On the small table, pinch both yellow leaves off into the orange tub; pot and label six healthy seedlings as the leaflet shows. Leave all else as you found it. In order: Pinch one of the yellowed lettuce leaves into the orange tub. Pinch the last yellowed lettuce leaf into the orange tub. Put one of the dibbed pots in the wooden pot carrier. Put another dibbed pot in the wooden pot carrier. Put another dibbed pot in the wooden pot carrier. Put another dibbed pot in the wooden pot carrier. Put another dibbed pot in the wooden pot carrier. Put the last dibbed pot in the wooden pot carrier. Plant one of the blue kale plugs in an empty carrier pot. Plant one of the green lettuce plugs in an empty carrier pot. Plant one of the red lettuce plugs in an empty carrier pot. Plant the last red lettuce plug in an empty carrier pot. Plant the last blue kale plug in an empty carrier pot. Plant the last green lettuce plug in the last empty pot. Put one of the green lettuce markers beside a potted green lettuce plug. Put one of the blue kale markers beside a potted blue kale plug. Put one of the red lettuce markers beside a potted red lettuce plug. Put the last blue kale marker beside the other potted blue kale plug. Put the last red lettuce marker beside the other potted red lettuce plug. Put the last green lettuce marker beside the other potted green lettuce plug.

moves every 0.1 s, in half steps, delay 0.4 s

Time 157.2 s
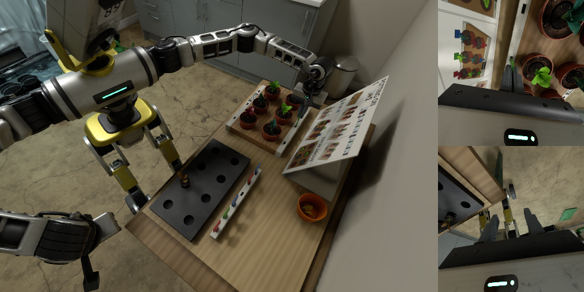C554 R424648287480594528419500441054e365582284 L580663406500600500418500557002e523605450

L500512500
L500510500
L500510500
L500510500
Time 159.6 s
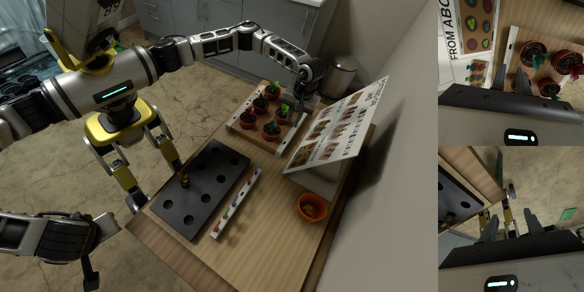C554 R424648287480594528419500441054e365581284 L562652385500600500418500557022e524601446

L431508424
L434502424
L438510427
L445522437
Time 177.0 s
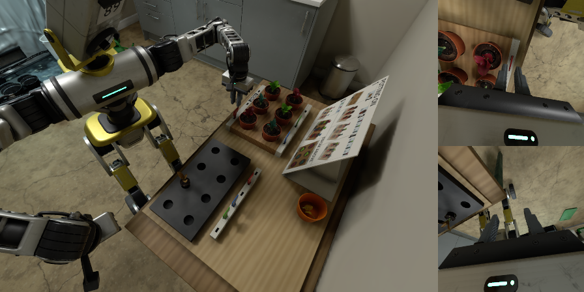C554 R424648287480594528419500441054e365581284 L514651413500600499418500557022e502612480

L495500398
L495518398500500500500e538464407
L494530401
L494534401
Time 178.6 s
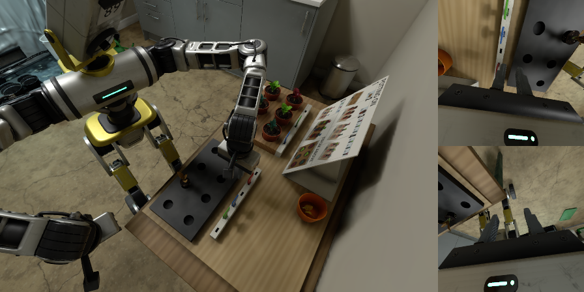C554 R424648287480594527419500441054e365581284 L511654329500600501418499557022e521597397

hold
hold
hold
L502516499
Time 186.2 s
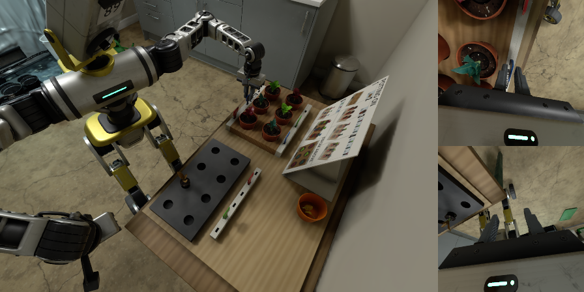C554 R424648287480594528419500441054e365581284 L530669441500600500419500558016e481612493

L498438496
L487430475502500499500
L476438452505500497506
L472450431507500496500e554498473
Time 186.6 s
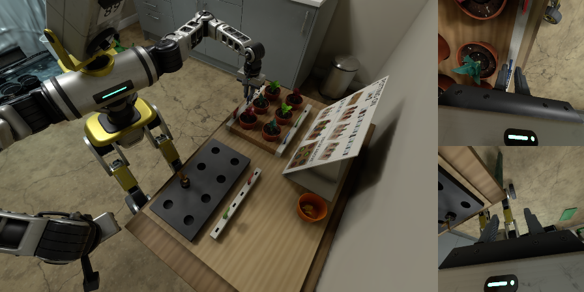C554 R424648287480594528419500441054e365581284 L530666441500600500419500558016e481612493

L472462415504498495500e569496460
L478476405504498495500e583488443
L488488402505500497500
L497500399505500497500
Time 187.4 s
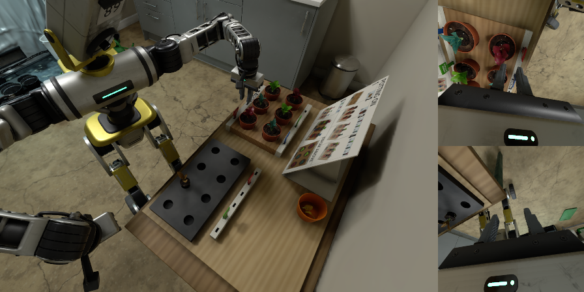C554 R424648287480594528419500441054e365581284 L524649410505600507418500558022e507607476

L505512400504500495500e540490394
L502510399
L499506398503500496500
L495506398503500496500
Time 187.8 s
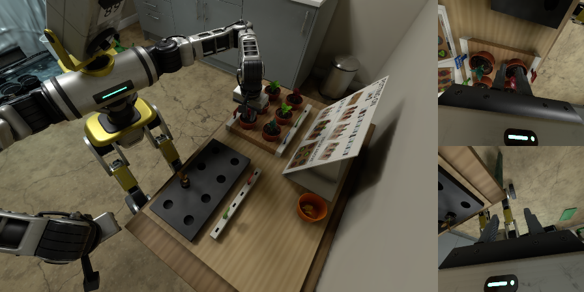C554 R424648287480594527419500441054e365581284 L526652388507599511418500557022e521606453

L495504398503500496500
L491502400503500496500
L489502401503500496500
L489514408503500496500
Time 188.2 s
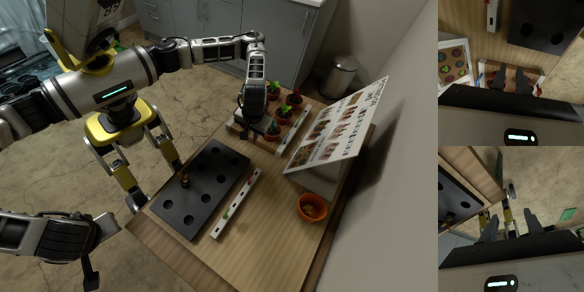C554 R424648287480594528419500441054e365581284 L526654365510599514418500557022e527605429

L491528421
L498536454
L504536486500502500500
L504524500
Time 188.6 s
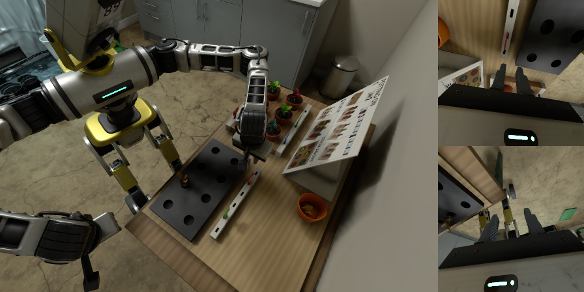C554 R424648287480594528419500441054e365581284 L524656344512598517418500557022e525605406

hold
hold
hold
L503516505
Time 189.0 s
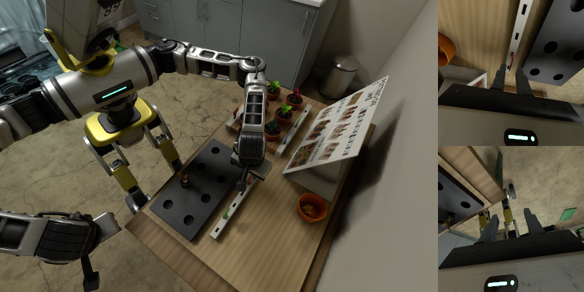C554 R424648287480594528419500441054e365581284 L524663338512598518418500557022e523608400

L504532507
L507540508
L506536506
L503522505
hold
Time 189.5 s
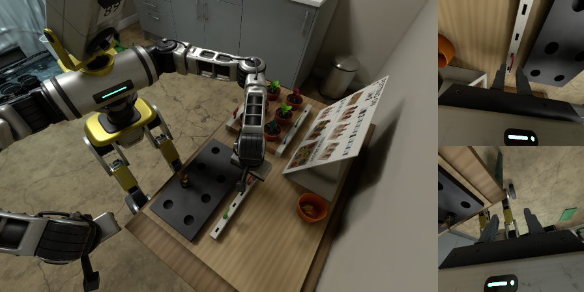C554 R424648287480594528419500441054e365581284 L525665338512598517418500558022e523609401

L500500500
L499500498500500500478
hold
L500500500
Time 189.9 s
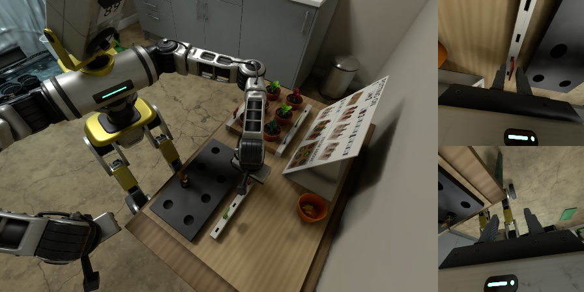C554 R424648287480594528419500441054e365581284 L525671340512598517418500558022e524611402

hold
hold
hold
L500484500
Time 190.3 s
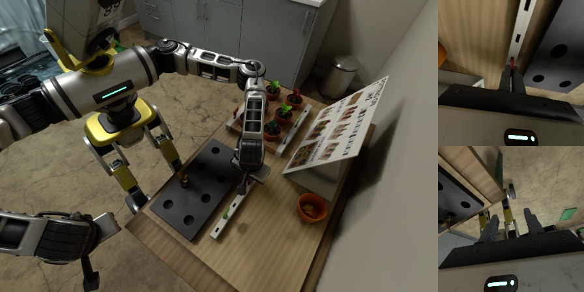C554 R424648287480594528419500441054e365581284 L525671339512598517418500558002e524611402

L500468500
L500452500
L504444503
L520450521
L541464542e512478543
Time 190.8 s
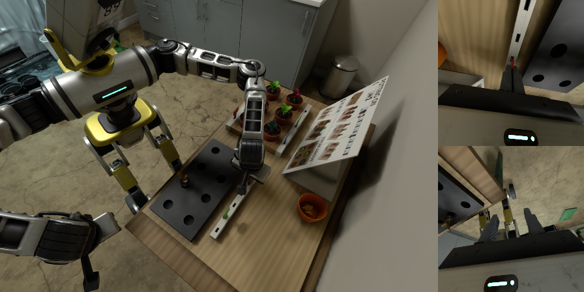C554 R424648287480594528419500441054e365581284 L525669339512598517418500558002e524610402

L560480561e515482560
L572490570
L580496575
L583496573
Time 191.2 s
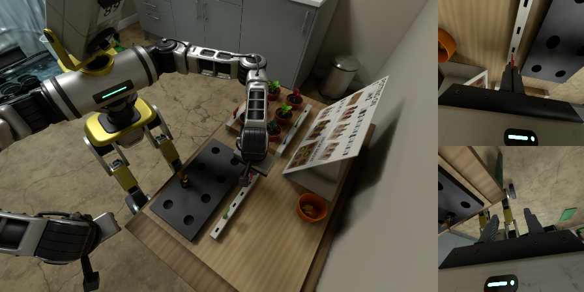C554 R424648287480594528419500441054e365581284 L528658343512598517418500558002e525605407

L584496570
L585496568
L586496567
L588494566
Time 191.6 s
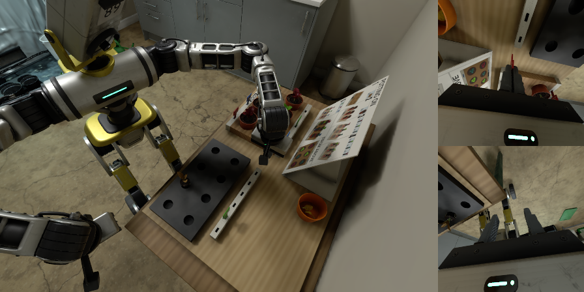C554 R424648287480594528419500441054e365582284 L544656358512598517418500558002e527604422

L586494570
L580496572
L574496578499500498500
L569494585
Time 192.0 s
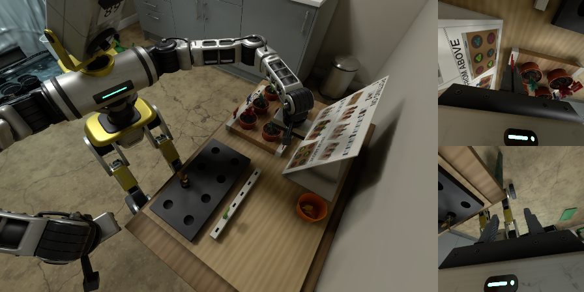C554 R424648287480594528419500441054e365582284 L563655374511598517418500558002e527604431

L560496590
L553496594
L546496598
L541498601
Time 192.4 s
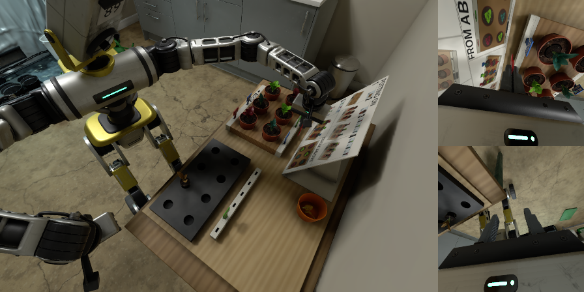C554 R424648287480594528419500441054e365582284 L579654391512598517418500558002e526605437

L536506599
L529516591
L519528560
L510536527
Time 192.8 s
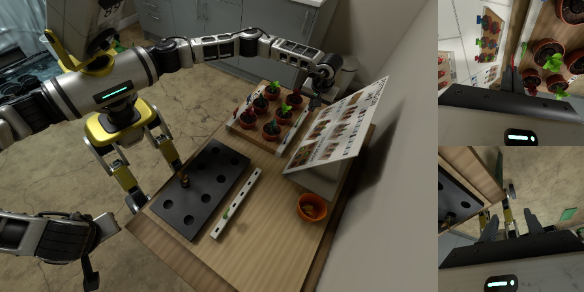C554 R424648287480594528419500441054e365582284 L590653412512598516418500558002e524605445

L502528508
L499516503
L500506500
hold
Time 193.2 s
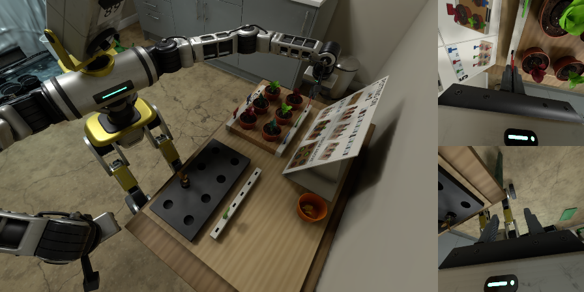C554 R424648287480594528419500441054e365582284 L595658428512598516418500558002e523607449

hold
hold
hold
L500502500
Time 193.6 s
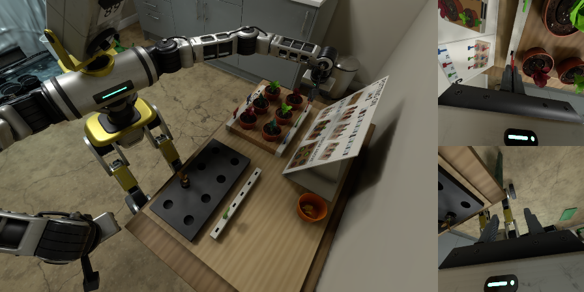C554 R424648287480594528419500441054e365582284 L596661429512598517418500558002e523607449

L503506501
L503510501
L502512499503502501500
L500512500
L500510500500500500500
L500510500
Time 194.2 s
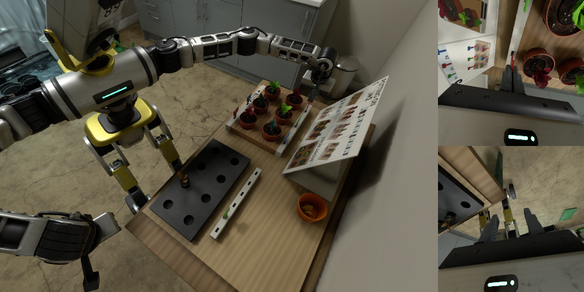C554 R424648287480594528419500441054e365582284 L596662429512598517418500557002e523607449

L500512500
L500512500
L500512500
L500510500
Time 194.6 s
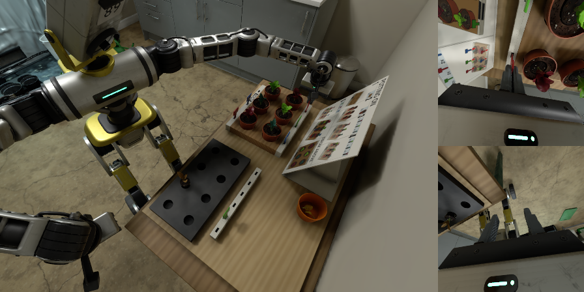C554 R424648287480594528419500441054e365582284 L596664429512598517419500558002e523608448

L500510500
L500512500
L500510500
hold
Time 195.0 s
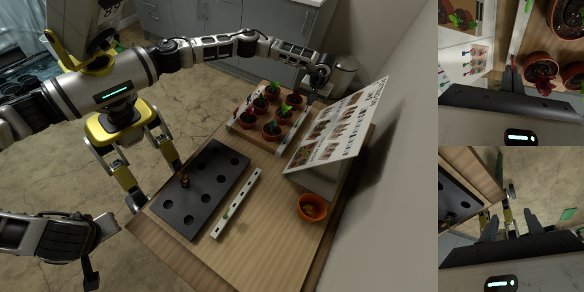C554 R424648287480594528419500441054e365582284 L596667429512598517418500558002e523609448

L500500500500500500514
hold
hold
hold
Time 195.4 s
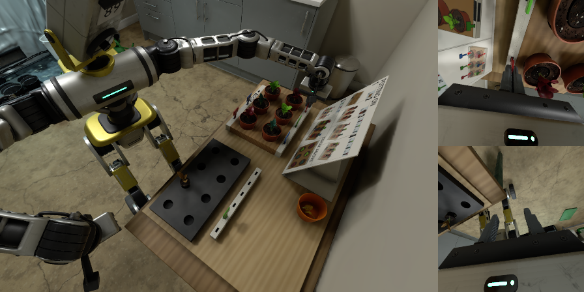C554 R424648287480594528419500441054e365582284 L596669429512598517418500558002e524609448

hold
hold
L497470495e500484504
L491440487
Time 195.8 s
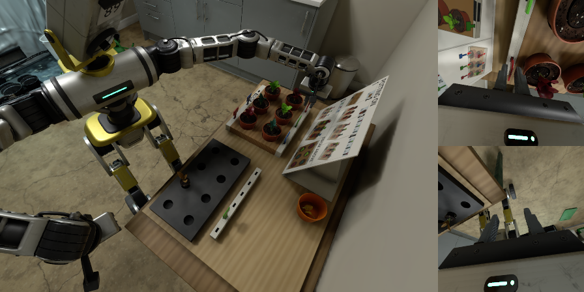C554 R424648287480594528419500441054e365582284 L596669429512598517418500558016e524609448

L474440469498500501500
L458456448498500501506
L444470430498500501500
L436480421496500502500
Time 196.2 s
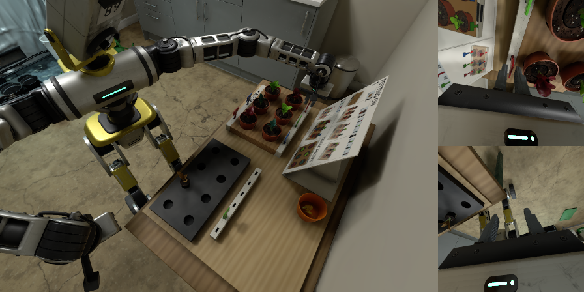C554 R424648287480594528419500441054e365581284 L595662427512598517419500558016e523607449

L433486418496500505500
L432490416496500505500
L431494415496500505500
L431496415
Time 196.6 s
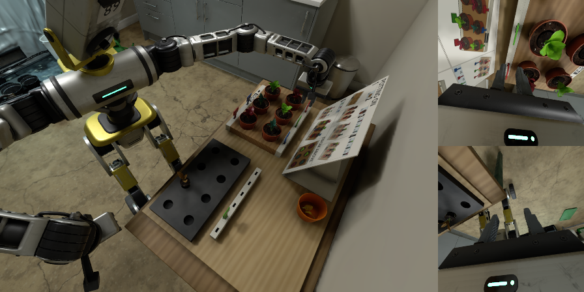C554 R424648287480594528419500441054e365581284 L584655413512598515419501558022e523605451

L434498415497500504500e507490467
L434500415496500505500
L432502416495498503500
L431506415495500503500
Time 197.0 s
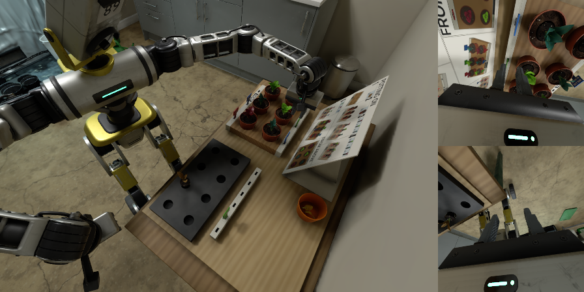C554 R424648287480594528419500441054e365581284 L569653394510599513419500558022e524605447

L434508415496500505500
L434510415496500505500
L432512416
L432510416496500502500
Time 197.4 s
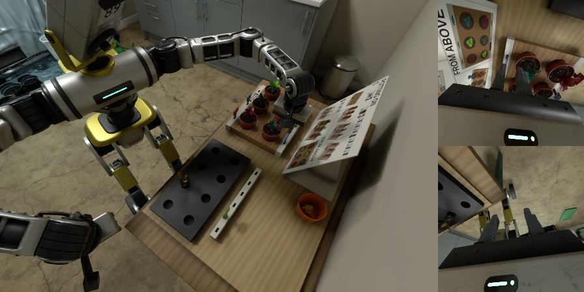C554 R424648287480594528419500441054e365582284 L555654376508599510418501558022e526604438

L432508416495500503500
L435506417495500503500
L434504415496500505500
L432500416
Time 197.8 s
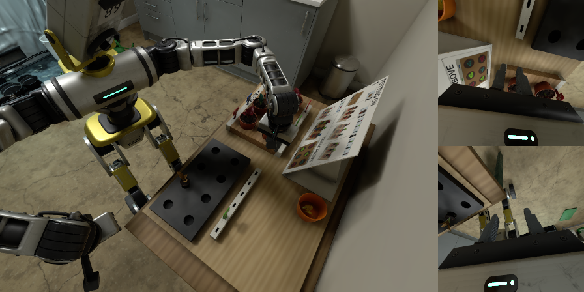C554 R424648287480594528419500441054e365582284 L540656357506600508418500558022e527605424

L432498416496500502500e480494425
L432496416495500503500e475494425
L434492417495500503500e469492421
L434494417495500503500e463494424
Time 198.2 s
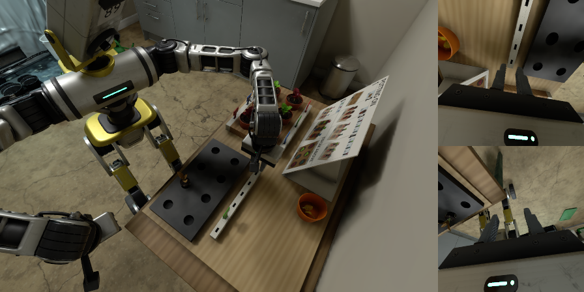C554 R424648287480594528419500441054e365582284 L526657338503600505418500558022e525605407

L436504421e459504429
L444516430496500502500
L464530456
L485536481
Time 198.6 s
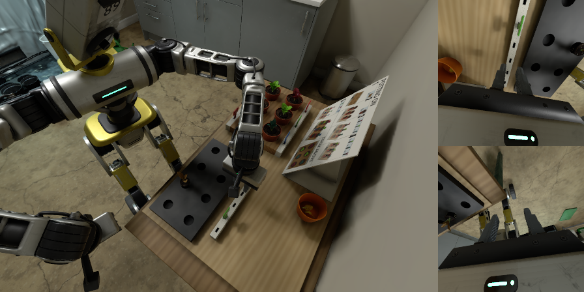C554 R424649287480594528419500441054e365582284 L512656319501600502418500558022e519604390

L497526495
hold
hold
hold
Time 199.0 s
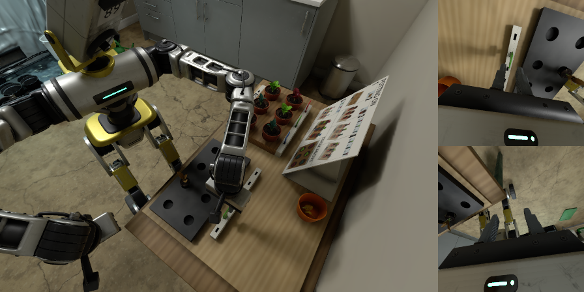C554 R424648287480594528419500441054e365582284 L503661309500600501418500557022e513607380

hold
L500518500
L502534499
L502542499
L500536500
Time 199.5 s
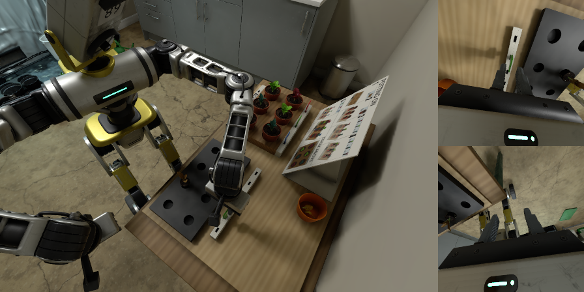C554 R424648287480594528419500441054e365582284 L503662309500600500418500557022e513607380

L500522500
L500508500498500501500
hold
hold
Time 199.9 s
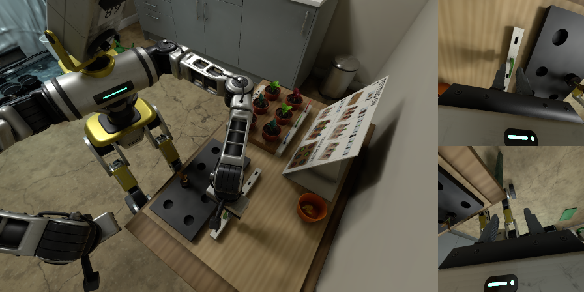C554 R424648287480594528419500441054e365582284 L503670309500600500418500558022e512611380

hold
L500498500500500500478
hold
hold
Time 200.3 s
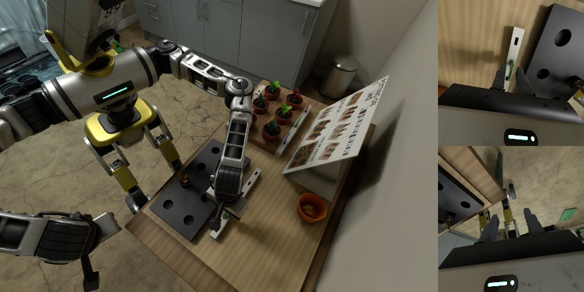C554 R424648287480594528419500441054e365582284 L503671309500600500418500558022e513612380

hold
hold
hold
L500486500
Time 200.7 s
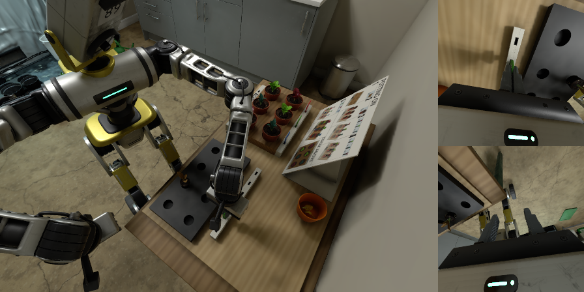C554 R424648287480594528419500441054e365582284 L503671309500600500418500558002e513612380

L500468500
L500452500
L502442504
L515446524
L531454549
L547466570
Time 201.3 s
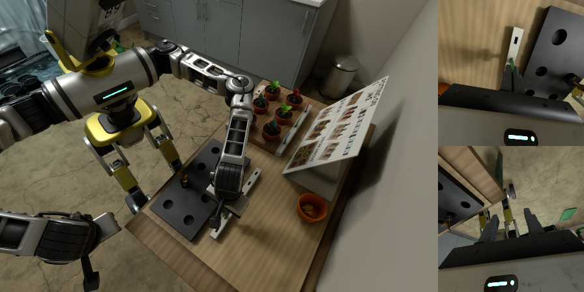C554 R424648287480594528419500441054e365582284 L504665309500600499418500558002e513609380

L553474585
L551480593
L545480596
L540480599
